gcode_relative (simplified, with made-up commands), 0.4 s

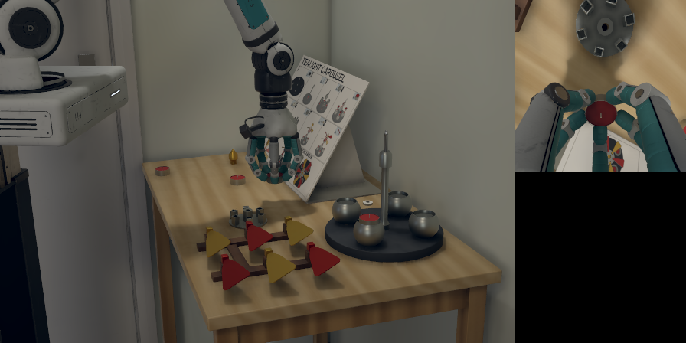R 446 314 864, 0 0 -100, -13 99 0, 34, tips 0 -23 147, 23 -7 147, 15 21 146, -15 21 146, -23 -7 147. Base. Camera 655 -1158 1357, -16 94 -31, 99 16 -3

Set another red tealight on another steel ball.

G91 G1 X79.8 Y-53.1 Z12.3 A0.0 B0.3 C10.5 S19.2
